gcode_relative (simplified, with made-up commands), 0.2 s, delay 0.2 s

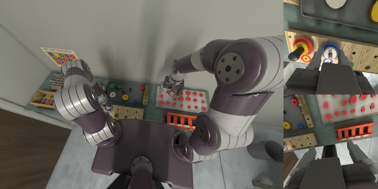R 345 -105 319, 0 0 -100, 0 -100 0, 94. L 283 338 57, -1 0 -100, 0 -100 0, 48. Base. Camera 6 11 874, 47 7 -88, 16 -99 0

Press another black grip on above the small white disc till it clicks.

T1 G91 G1 X-0.4 Y0.1 Z0.1
T2 G91 G1 X26.8 Y-11.2 Z7.6 A0.0 B0.0 C-0.2 S47.6
